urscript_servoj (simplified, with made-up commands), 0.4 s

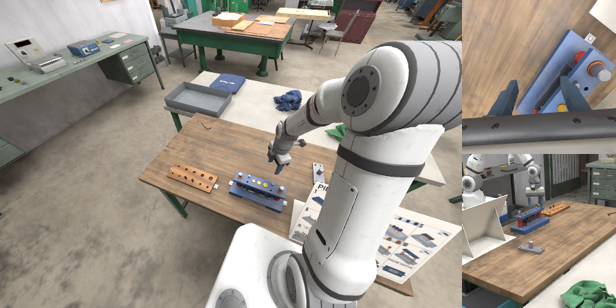R joints -24 22 124 0 35 74, 445 170 161, -1 0 -100, -77 -64 1, 61. Torso joints 582. Base. Camera -8 182 766, 56 26 -79, 42 -91 0
servoj([-0.4139, 0.3832, 2.1612, 0.0065, 0.6099, 1.2887])
rq_move(113)
set_torso([0.582])
set_base([0.000, 0.000, 0.0000])

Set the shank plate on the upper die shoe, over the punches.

servoj([-0.2345, 0.4727, 2.0457, 0.0036, 0.6330, 0.8048])
rq_move(64)
set_base([0.000, 0.000, 0.0001])
